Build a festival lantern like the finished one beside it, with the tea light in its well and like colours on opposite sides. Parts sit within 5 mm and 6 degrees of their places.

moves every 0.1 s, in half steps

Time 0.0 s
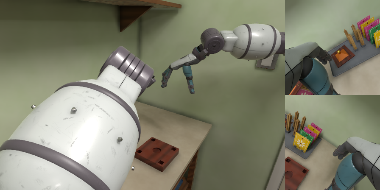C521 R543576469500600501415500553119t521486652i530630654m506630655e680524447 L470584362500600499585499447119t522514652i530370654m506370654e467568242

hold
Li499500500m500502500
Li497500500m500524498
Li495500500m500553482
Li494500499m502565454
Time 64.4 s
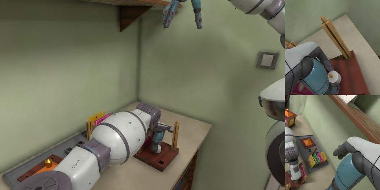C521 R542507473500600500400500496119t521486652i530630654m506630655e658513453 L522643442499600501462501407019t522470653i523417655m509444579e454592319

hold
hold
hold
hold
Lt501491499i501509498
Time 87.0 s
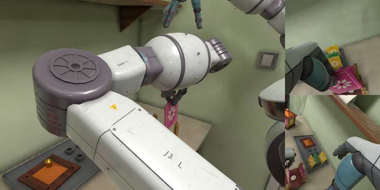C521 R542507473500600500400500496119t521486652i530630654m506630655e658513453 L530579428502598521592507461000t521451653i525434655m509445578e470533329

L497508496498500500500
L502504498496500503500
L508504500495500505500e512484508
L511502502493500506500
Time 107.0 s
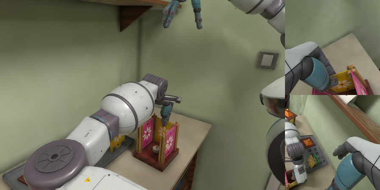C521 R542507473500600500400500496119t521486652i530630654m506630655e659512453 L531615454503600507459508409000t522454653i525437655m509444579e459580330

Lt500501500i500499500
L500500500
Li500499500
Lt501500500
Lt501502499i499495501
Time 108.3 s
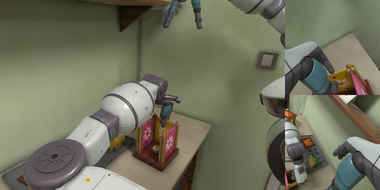C521 R542507473500600500400500496119t521486652i530630654m506630655e659512453 L531615454503600507459507409012t522465653i523420655m509447591e459580330

L500476500m500499502
L500452500
L496434501
L490432500500498498500e502460500
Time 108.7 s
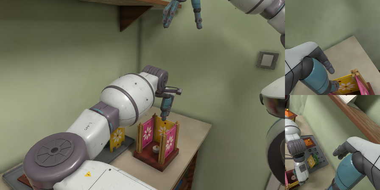C521 R542507473500600500400500496119t521486652i530630654m506630655e659512453 L530605454503600507459508409011t522464653i523420655m509446592e460576331

L475446499500492498500
L463466499500482500500
L461486500500472500500
L465492501500464500500
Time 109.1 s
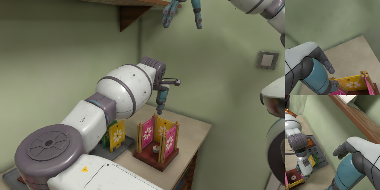C521 R541507473500600500400500496119t521486652i530630654m506630655e659512453 L523599454503600507473508404011t522464653i523420655m509446592e459570328

L465494501500462500500
L463496499498462500500e497468486
L459498498498462500500
L455498499500460502500
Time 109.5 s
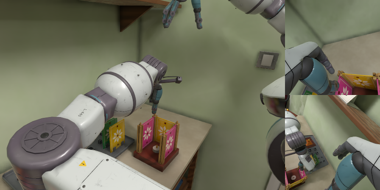C521 R542507473500600500400500496119t521486652i530630654m506630655e659512453 L515598454501600506501506400011t522464653i523420655m509446592e458564325

L451500500500460502500
L451500502500462500500
L451500502498462500500e504476499
L451500500498462500500e504474497
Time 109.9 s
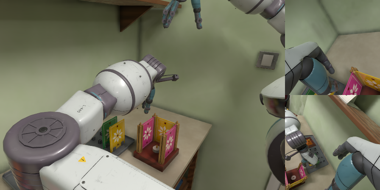C521 R541507473500600500400500496119t521486652i530630654m506630655e659512453 L504598454499600506529506405011t522464653i523420655m509446592e458561324

L453498500498460502500
L451500500498460502500
L453498501500462500500
L451500502500462500500
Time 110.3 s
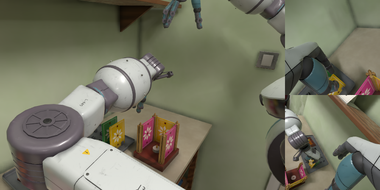C521 R542507473500600500400500496119t521486652i530630654m506630655e658512453 L495598454498600505552505415011t522464653i523420655m509446592e459557324

L451502502498462502500
L453500501498460502500e514480518
L459502500498460500500e514482518
L465502501498462500500e517482521
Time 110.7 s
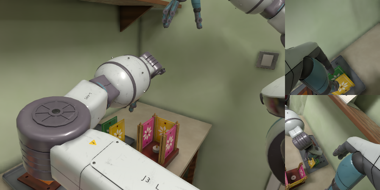C521 R542507473500600500400500496119t521486652i530630654m506630655e659512453 L485598454497600503576504435011t522464653i523420655m509446592e461554327

L469506500498462502500
L472504502498462502500
L465512501498468500500
L461524500498476500500
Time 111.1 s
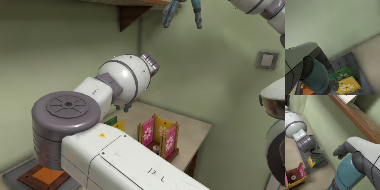C521 R542507473500600500400500496119t521486652i530630654m506630655e658512453 L478600454496600501590504456011t522464653i523420655m509446592e464553332

L465544499500486502500
L476558501e494522501
L488554500e494520499
L498538500
